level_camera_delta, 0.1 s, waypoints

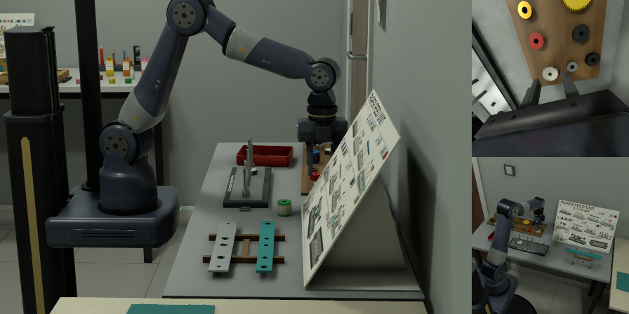R 189 517 1753, 0 100 0, 100 0 1, 42. Base. Camera 570, -1 27 96, 100 2 0

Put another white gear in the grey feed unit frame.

R499519501500500500500 B500500500
